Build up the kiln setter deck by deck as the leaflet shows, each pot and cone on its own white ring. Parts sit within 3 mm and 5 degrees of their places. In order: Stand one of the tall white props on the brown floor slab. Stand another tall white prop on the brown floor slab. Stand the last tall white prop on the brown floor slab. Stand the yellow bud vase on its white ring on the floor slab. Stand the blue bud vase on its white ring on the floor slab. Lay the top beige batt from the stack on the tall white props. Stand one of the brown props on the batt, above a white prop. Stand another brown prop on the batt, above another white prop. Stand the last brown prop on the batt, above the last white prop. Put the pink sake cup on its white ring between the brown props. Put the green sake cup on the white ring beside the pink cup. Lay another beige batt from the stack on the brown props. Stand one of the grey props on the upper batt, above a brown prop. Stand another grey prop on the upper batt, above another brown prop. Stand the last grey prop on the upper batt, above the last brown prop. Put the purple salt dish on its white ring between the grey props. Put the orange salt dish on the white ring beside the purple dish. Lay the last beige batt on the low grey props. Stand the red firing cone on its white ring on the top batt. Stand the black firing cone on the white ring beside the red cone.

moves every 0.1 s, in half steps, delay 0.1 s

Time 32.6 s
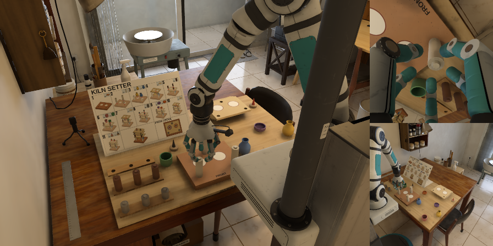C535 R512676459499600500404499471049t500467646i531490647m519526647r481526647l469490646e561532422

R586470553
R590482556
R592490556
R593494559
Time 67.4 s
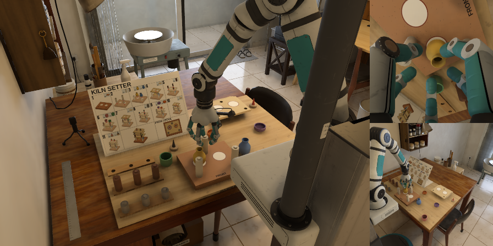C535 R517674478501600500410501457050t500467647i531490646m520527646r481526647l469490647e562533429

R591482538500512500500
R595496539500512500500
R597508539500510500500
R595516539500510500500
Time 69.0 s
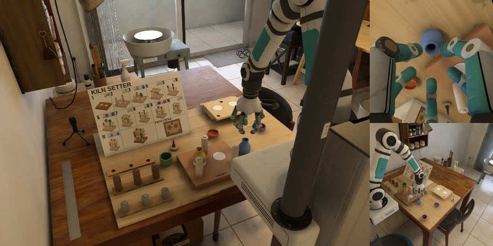C535 R557681495500600500404500471050t500467647i531490646m520527646r481526647l469490647e575535440

R500570500
R502568500500500500500t500502500i499500500m499499500r501499500l502500500
R502550498t500505500i495501500m497496500r503496500l505501500
R503530496t500508500i492502500m495494500r505493500l508503500
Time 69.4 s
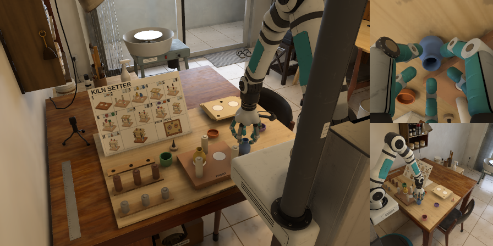C535 R557695495500600500404500471047t500469647i530490646m519526646r482525647l471490647e571542451

R503512496t500510500i490503500m494492500r506491500l510503500
Rt500511500i489504500m493491500r507491500l511504500
Rt500505500i495502500m496494500r503496500l506502500
Rt500505500i495502500m497496500r503496500l505502500
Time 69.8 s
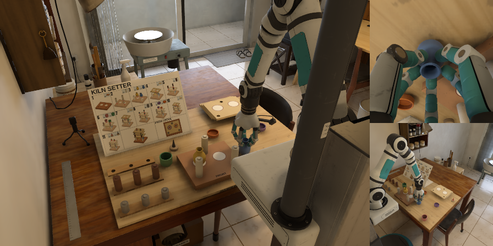C535 R557697495500600500404500471024t500480647i520494647m512517647r488516647l481494647e571543452

Rt500503499i495501498m498496498r503496498l506502498
Rt500510495i486504492m492489492r509488492l515505491
Rt500515491i479507486m487482486r513482486l522507485
Rt500511493i484505490m490487491r510486490l517505489
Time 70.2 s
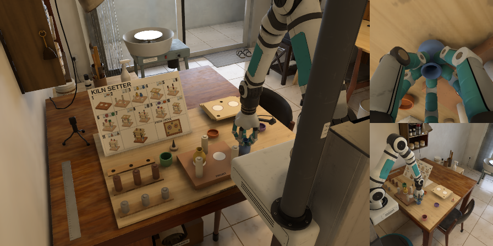C535 R557697495500600500404500471020t500483646i518494646m511515646r490514646l483495646e571543452

Rt500509495i486504492m491489492r508488492l515504491
Rt500510494i485505491m490488491r509487491l516505490
Rt500511494i483505490m489487491r510486490l518505489
hold
R500496500t500512493i482506489m489486490l519506488
R496478497500506500500
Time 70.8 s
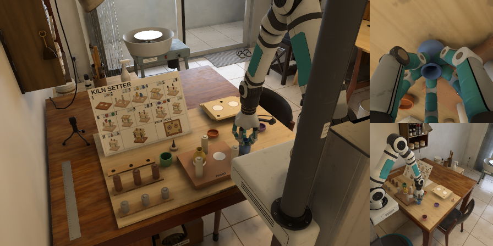C535 R557697495500600500404500471019t500483646i518495646m511515646r490514646l483495646e571543452

R491458494500512500500
R476448486500522500500
R461450479500530500500t500513493i481506488m488485489r512484488l520506487
R453460478500534500500t500515491i478507486m486483486r513482486l523507485
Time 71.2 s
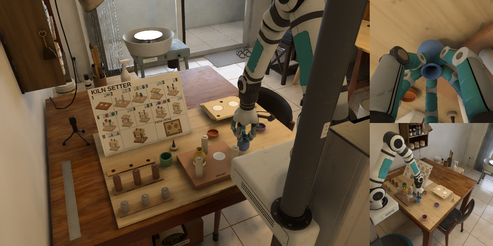C535 R553688493500600500401500483019t500483646i518495646m511515646r490514646l483495646e571537443

R451468477500534500500t500517490i476507484m485481485r515480484l525508483
R449474477498534502500i474508483m484480484r515479483l526508482
R449476475500534502500
R446478474500534502500i475508483
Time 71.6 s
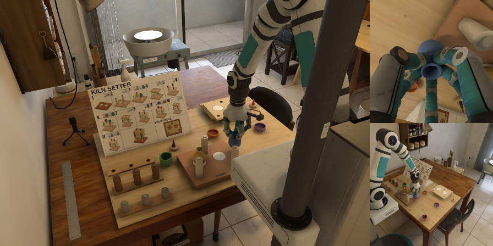C535 R542682489500600500400500509019t500483646i517495646m511515646r490514646l483495646e568535437

R444480472500534500500
R449484475500528500500
R461488479500520502500
R480494488
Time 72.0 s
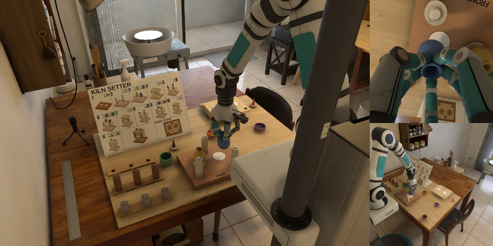C535 R530679483501600500405501530019t500483646i517495646m511515646r490514646l483495646e565534433

R495496495
hold
hold
R504524501498500500500
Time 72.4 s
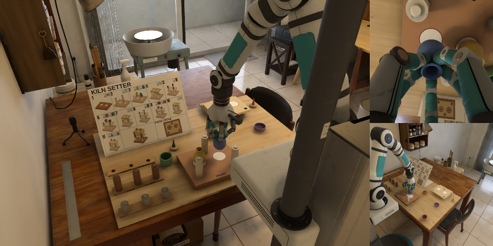C535 R528678482500600500405500533019t500483646i517495646m511515646r490514646l483495646e565534433

R504546503
R504552503
R504542501500500502500
R504528499
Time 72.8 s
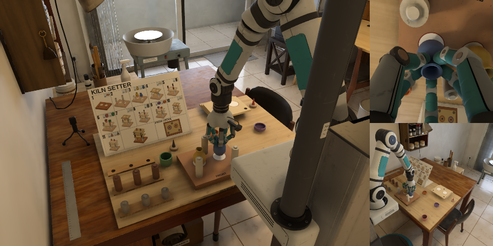C535 R528688483500600499406501533019t500483646i517495646m511515646r490514646l483495646e560539440

R502518498500500500500t500513493i481506488m487485489r512484488l520506488
Rt500504498i493502497m496495497r504494497l507502497
R502500498t500500499i500501500m500501500r500501500l499500500
Rt500499500i501500500r500501500
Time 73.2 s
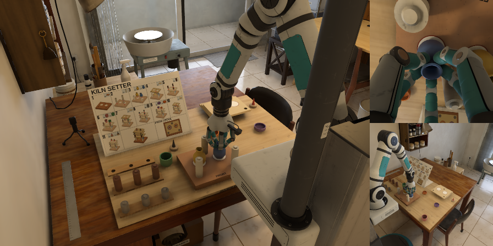C535 R528690483500600499406501533022t500481646i519494646m512516646r489515646l482494647e559540441

Rm500501500r499501500l499500500
Rt500499500i501499500m500501500l499500500
Rt500498500i503499500m502502500r498502500l497499500
Rt500493500i507497500m504506500r495507500l492498500
Rt500490500i509497500m505508500r494508500l489496500
Rt500493500i506498500m504506500l493498500
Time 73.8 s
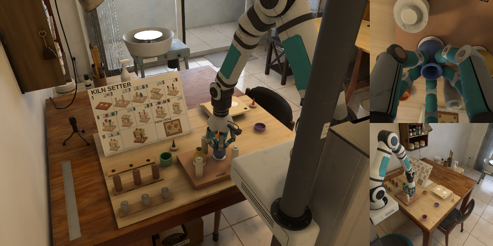C535 R528691483500600499406501533032t500476646i523493646m514519646r486519646l477493646e559540442

hold
hold
hold
R502466498t500495500i504498500m502503500r498503500l496498500
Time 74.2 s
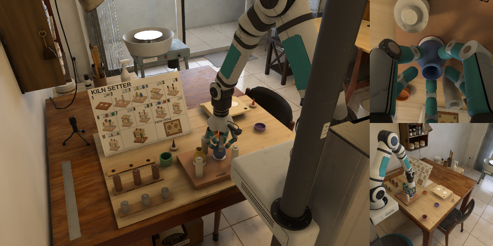C535 R528690483500600499406501533043t500471646i528491646m517524646r483524646l472491646e559540442

R503436505t500492500i507497500m504506500r496506500l493497500
R511426532500504500500t500489500i510497500m506508500r494509500l491497500
R519436564500506500500t500489500i511497500m507509500r493510500l490497500
R523458591498506500500t500489500i511497500m507510500r493510500l489496500
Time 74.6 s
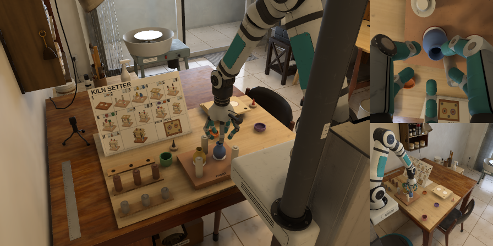C535 R530677489500600499406500535063t500460646i537488646m523532646r477532646l463488646e565535436

R527482604498508500500t500489500i511496500m507510500r493509500l489496500
R528500608498508498500t500489500i511496500m507510500r493509500l488496500
R528506608500508498500t500489500i511496500m507509500r493509500l489496500
R528512606500510500500t500489500i512496500m507509500r493510500l489496500
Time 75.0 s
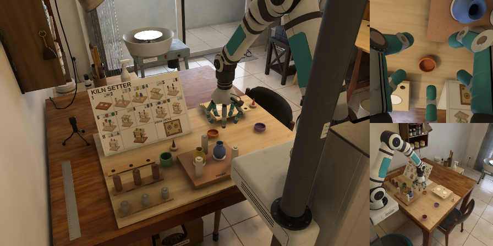C535 R535676512501600497408502540091t500446646i550484646m531543646r469543646l449483647e566541448

R529516604500510500500t500489500i512496500m507509500r493510500l489497500
R529518604502510498500t500489500i511496500m507510500r493510500l489497500
R526520606502510498500t500489500i511497500m507510500r493509500l489497500
R526524606500508500500t500489500i511497500m507510500r493509500l489496500
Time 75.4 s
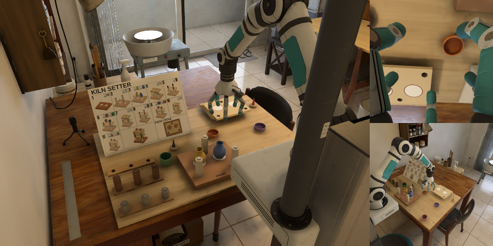C535 R541680535501600497412502547120t500432646i564479647m540555646r460555646l436479647e566552462

R527526604500508500500t500489500i511497500m507509500r493509500l489496500
R527526602502508500500t500490500i511496500m507509500r493509500l489496500
R526526598502508498500t500491501i511496500m506509500r494509500l489497500
R523522581t500491501i511496500m506509500r494509500l489497500
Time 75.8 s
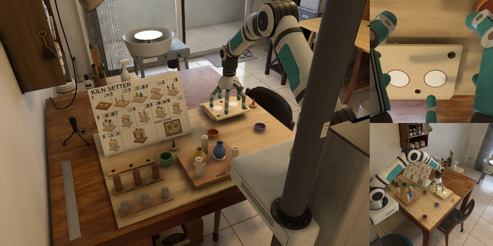C535 R547686557501600496415503552149t500418647i579474647m549567646r451566647l422474647e568569476

R514516559502504500500t500495501m504506500
R509506530t500495499r498503500
Rt500497499
R500498498
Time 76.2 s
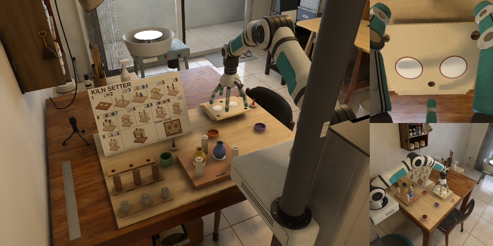C535 R549688566501600496416503554158t500411647i586472647m553573646r447573646l415472647e569577480

hold
hold
Rt500496498i504499498m503504498r497504498l495498498
Rt500487492i513496492m509512493r491512493l486495492
Rt500478485i522493486m514519486r487519486l478493486
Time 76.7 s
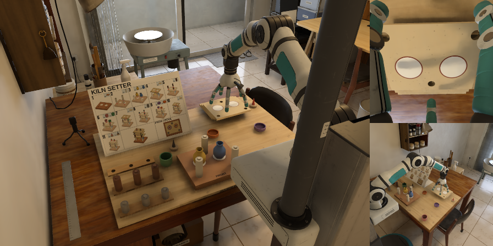C535 R548688566501600496416503553158t500407645i588471646m554575645r446575646l412472646e568577480

Rt500479483i522493484m513518484r487518484l478493484
Rt500486488i515495488m509512488r491513488
hold
hold
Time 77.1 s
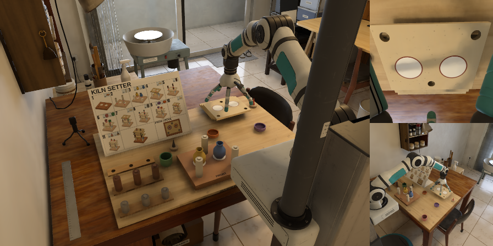C535 R548688566501600496416503553158t500384628i611464630m568593630r432594630l389464630e568577480

hold
R502524498500498500500
R504548501500496500500
R504560501
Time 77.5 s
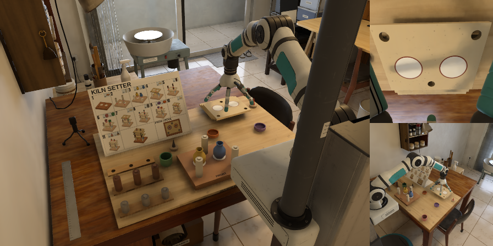C535 R548692566501600496415503553158t500384627i611464630m568594630r431596628l388464629e568580482

R502552500t500502502i498501502m499498502r501498502l502500501
R500540498t500506505i494502504m496495504r503495504l505502504
R501524496t500509508i491503506m494492506r506492506l509503506
R503510496t500510508i489503507m493491507r507491507l510504507
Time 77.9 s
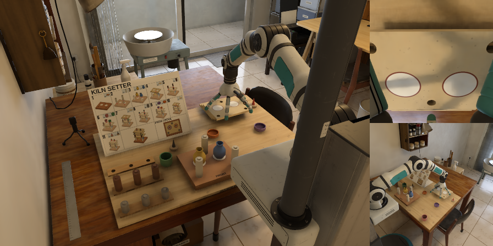C535 R549702566501600496415503552158t500387631i607465632m566591633r433593631l391465631e568585484

R502502498t500511508i489503507m501501499r507491507l511503507
Rt500511508i491503507r506491508l498499499
Rt500510507i490503507r502497502l497499498
Rt500510506i490504507r497503497
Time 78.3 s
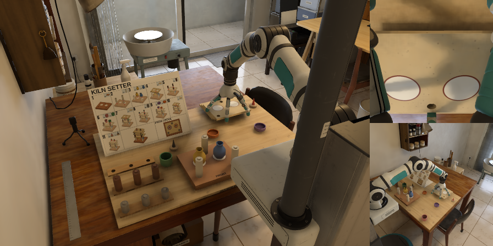C535 R549703566501600497415502552158t500401641i595469641m566590633r437588636l394465634e568585484

Rt500509504i489504505r496504496l498500498
Rt500508503i489504503r497503497
Rt500505501i495502501
Ri497501500
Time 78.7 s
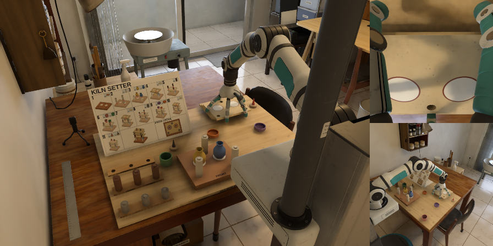C535 R549703566501600497415502552158t500412647i582474647m566591632r434591633l392465632e568585484

Ri498501500
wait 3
Rt500491497i495501501m497496503r503496503l505501503
Rt500502500i479507503m489486510r511486510l517506510
Rt500518504i461512501m479472515r520472515l533511515
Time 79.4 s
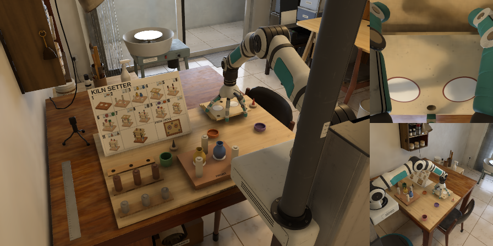C535 R549703566501600497415503552158t500410645i573477648m565589634r436589634l396465634e568585484

Rt500529505i452515496m472462516r527463516l544515516
Rt500523504m472463515r526465514
Ri457518495m471464514r526466513l544517516
Rm471465514
Rt500514501i458519495
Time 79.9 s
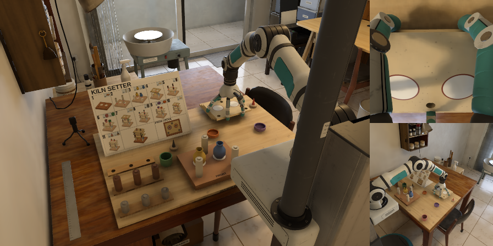C535 R548702566501600498415502552158t500426650i566474649m565584636r438584637l397464634e568585484

hold
Rm470466514
Ri458520495
hold
Rr526466513
Rl545518516
hold
Ri458521495
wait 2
R500478488m470466514
R496456475
R486438451i459522495
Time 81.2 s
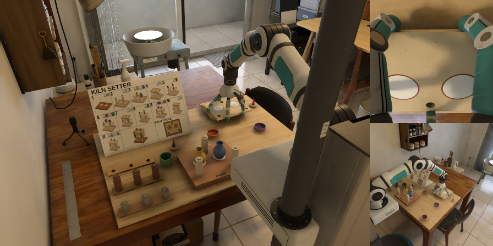C535 R548699564501600496415503552158t500426650i566475649m564584636r438583638l397464634e568581482

R479434421m470467513
R474440404
R471450398l545519515
R471458398
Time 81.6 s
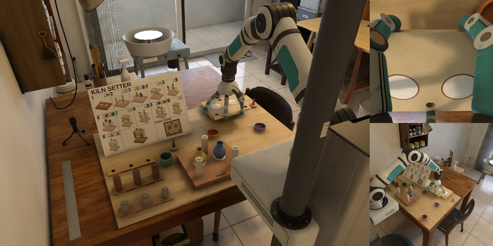C535 R543688545501600497415503552158t500426650i566475649m564585636r438583638l397464634e566562471

R471462396
R471466396
R471468396t500513501
R471470396i459523495
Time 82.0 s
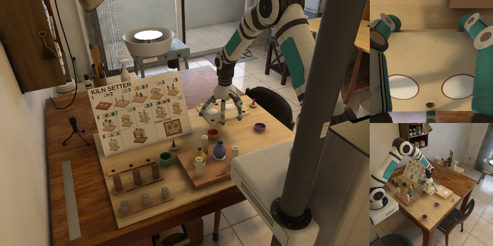C535 R536682523502600497415503552158t500426650i566475649m564585636r438583638l397464634e564548457

R470472393l545520516
R470474393
R472476394
R472480394
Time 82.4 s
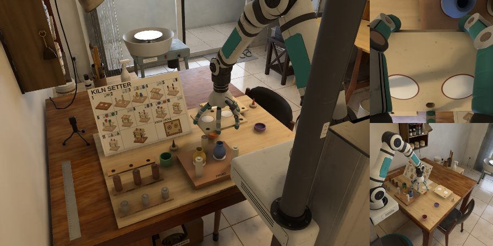C535 R529677500502600497415503552158t500426650i567475649m564585636r438583638l397464634e563539443

R472484394
R472490394r527466513
R473496398
R479508421l546520516
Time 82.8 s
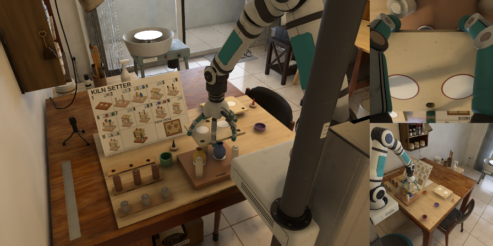C535 R523676478502600497415503552158t500426650i567475649m564585636r438583638l397464634e563534431

R487518447
R494514475m469467513r527466512
hold
Ri460523495
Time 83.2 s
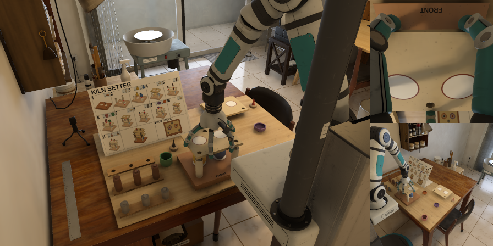C535 R521679471502600496415503552158t500426650i567475649m564585636r438583638l397464634e561534429

Rt500512501
R502496498
R500506498504498503500i460524495
R501518496
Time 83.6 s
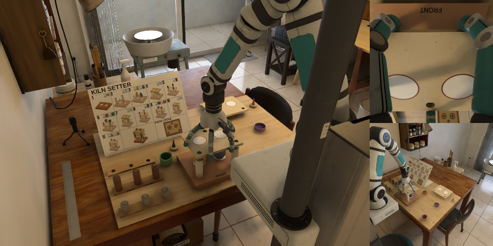C535 R521680471501600497414502552158t500426650i567475649m564585636r438583638l397464634e561534430

R503520496504500503500r528466512
R502514498l546521515
R502504498502500500500
R502498498
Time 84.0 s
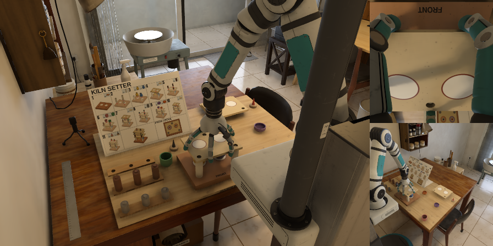C535 R520684470500600498414501552158t500426650i567475649m564585636r438583638l397464634e559535432

hold
hold
R502500498500500500500t500506501i479510501m485484510r514483509l522510512
Rt500499500i500500501m500500501r500500501l500500501
Ri501500500m500501500r500501500l499500500
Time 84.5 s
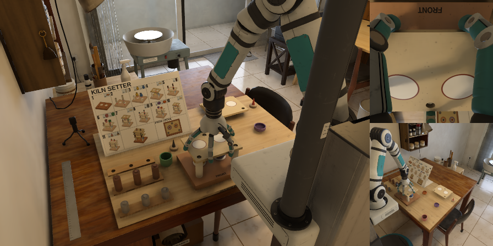C535 R520684470500600498414502552158t500424649i569474649m565587635r436585636l395463633e558536432

Rm500500499r500500499
R502498500t500500501i500501500m500500499r501500500l500500499
Rt500499501r500500499l499500499
Rt500494499i505499501m502504497r498504497l495499497
Rt500479492i518497497m505509494r495508494l493500496
Rt500473487i527495491m505509494r494510493
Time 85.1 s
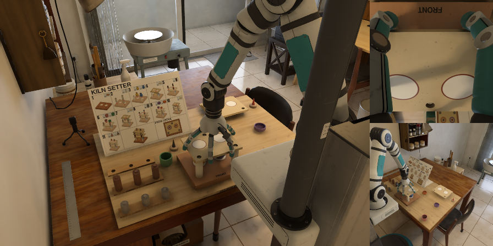C535 R520684471501600498414502552158t500416648i576473649m568590632r434589633l390462630e558536432

Rt500475486i526494486m502506496
Rt500482487i523493485m500501499l500501500
Rt500487489i519494486m499500500l500501500
Rt500492493
